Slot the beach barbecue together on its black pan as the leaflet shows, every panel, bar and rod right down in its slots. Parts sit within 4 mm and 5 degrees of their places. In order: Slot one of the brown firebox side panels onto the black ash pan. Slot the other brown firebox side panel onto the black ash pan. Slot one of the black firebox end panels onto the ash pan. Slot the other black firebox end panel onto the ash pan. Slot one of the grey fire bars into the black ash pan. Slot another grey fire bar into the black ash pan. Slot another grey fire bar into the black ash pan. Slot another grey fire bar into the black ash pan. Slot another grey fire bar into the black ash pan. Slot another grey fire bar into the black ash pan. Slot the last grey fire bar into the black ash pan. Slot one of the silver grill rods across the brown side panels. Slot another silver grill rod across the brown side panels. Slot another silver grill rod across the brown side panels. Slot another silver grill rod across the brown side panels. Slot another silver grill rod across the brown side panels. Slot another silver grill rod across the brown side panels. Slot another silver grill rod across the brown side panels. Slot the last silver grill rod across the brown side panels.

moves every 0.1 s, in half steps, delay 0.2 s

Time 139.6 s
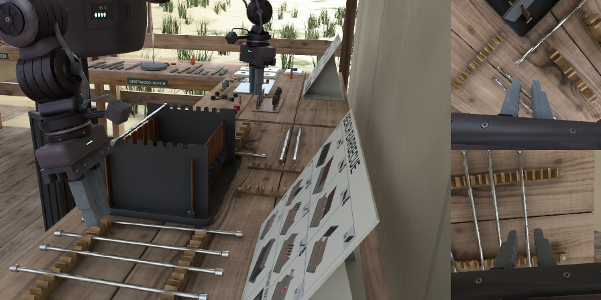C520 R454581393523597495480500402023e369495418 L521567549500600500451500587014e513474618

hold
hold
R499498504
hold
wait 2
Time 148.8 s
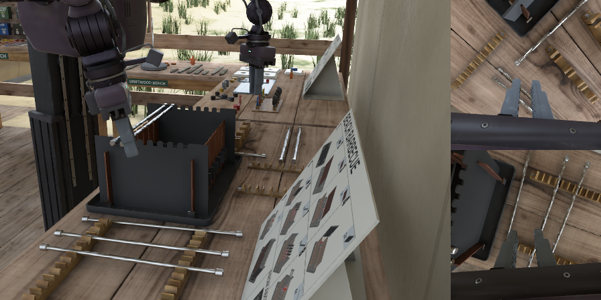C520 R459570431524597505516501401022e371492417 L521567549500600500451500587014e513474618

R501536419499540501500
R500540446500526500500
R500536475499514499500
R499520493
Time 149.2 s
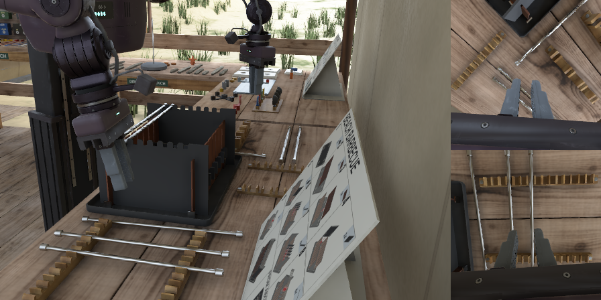C520 R460577411523597496484500401022e371494417 L521567549500600500451500587014e513474618

R499504501
hold
hold
hold
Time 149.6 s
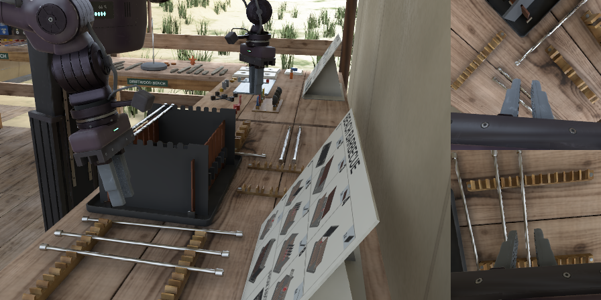C520 R460581409524597495480500402022e371495417 L521567549500600500451500587014e513474618

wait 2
R499498504
hold
R500498503
hold
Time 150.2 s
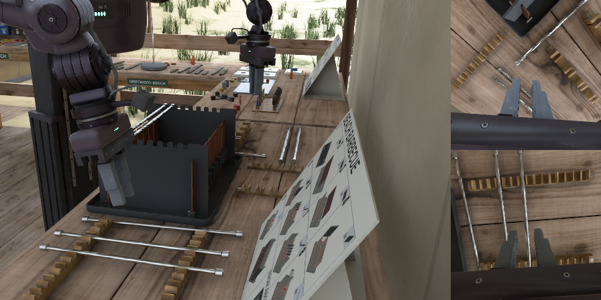C520 R460581409524597495480500402022e371495417 L521567549500600500451500587014e513474618

hold
R499518501
R499540501
R499562501
R499576501e525516497
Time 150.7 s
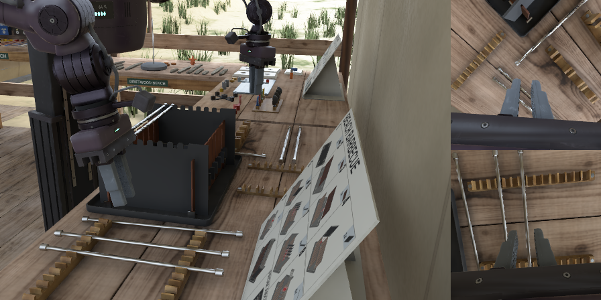C520 R460583409524597495480500402022e372496417 L521567549500600500451500587014e513474618

R499584501
R500580500500500500500
R497568503
R499548501500500500478
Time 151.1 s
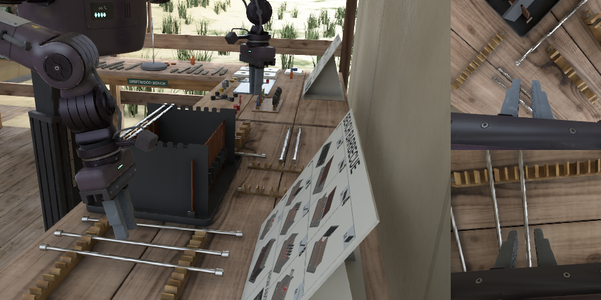C520 R460599409524597495480500402022e376500417 L521567549500600500451500587014e513474619

R499526501
R499510501
hold
hold
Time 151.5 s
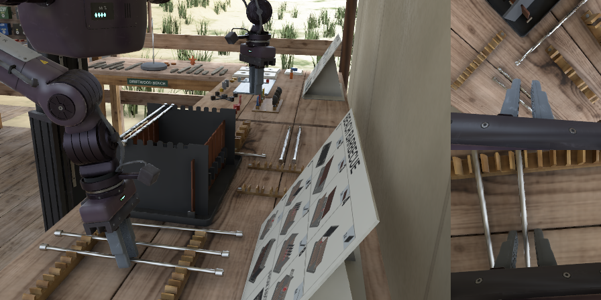C520 R460611409523597495480500402017e380504417 L521567549500600500451500587014e513474619

hold
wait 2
R499476501
R497448503
R500422506
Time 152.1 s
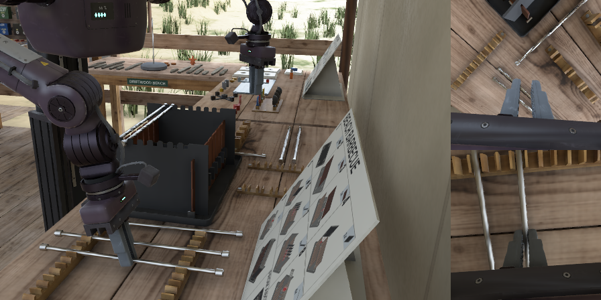C520 R460611410523597495480500402007e380504417 L521567549500600500451500587014e513474619

R500406511501496499500
R500398525500488500500e483468500
R502400541500480500500e489468500
R502408561500472500500e496472499
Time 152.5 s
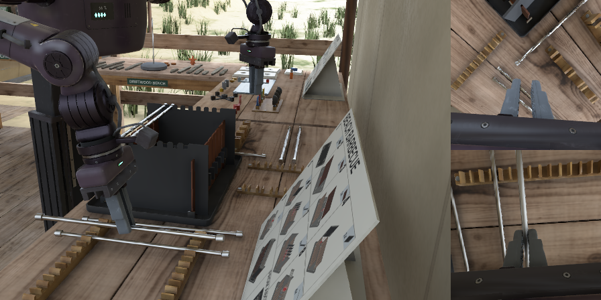C520 R460593411524597496482500402007e375500417 L521567549500600500451500587014e513474619

R502422578500464500500e499478501
R503438593500456500500e510484499
R502454603500450500500e517486497
R502470609501448501500
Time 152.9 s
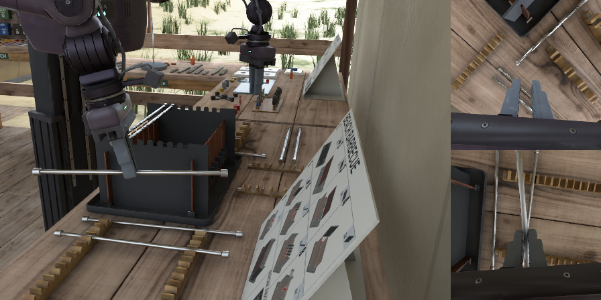C520 R460574425524597501506500400007e371493417 L521567549500600500451500587014e513474618

R502482612501446501500
R502490615500446500500
R499496615501446499500
R499498615501446499500
